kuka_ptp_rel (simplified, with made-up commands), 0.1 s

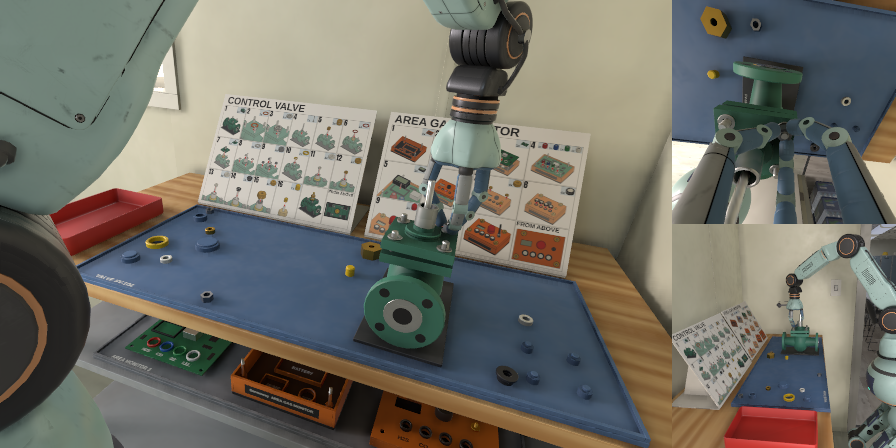R joints 28 22 93 5 58 80, 444 -231 1021, -1 1 -100, -34 -94 0, 12, tips 0 -13 145, 14 4 146, -10 10 146. Torso joints 270. Base. Camera -106 -242 1238, 86 30 -41, 36 -93 6

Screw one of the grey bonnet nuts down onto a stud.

PTP_REL {A1 0.02, A2 -0.05, A3 0.10, A4 0.10, A5 -0.07, A6 8.83}
GRIP(0.0)
SET_thumb({thumb_x 0.0, thumb_y -1.5, thumb_z 0.6})
SET_index({index_x 3.5, index_y 0.8, index_z 2.9})
SET_middle({middle_x -2.8, middle_y 2.3, middle_z 2.6})
